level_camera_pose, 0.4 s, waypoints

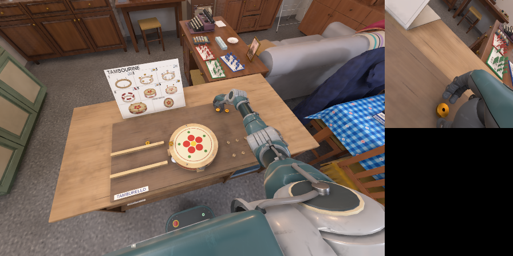R 167 723 609, 0 100 -1, -43 1 90, 33, tips 14 23 124, 24 71 125, 6 71 125, -10 40 66, -21 39 59. Base. Camera 763, 0 84 54, 100 0 0
R542681402500600499457501590033t500500500i500500500m500500500r500500500l500500500 B500500500

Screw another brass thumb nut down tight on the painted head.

R542683402500600500457500590033
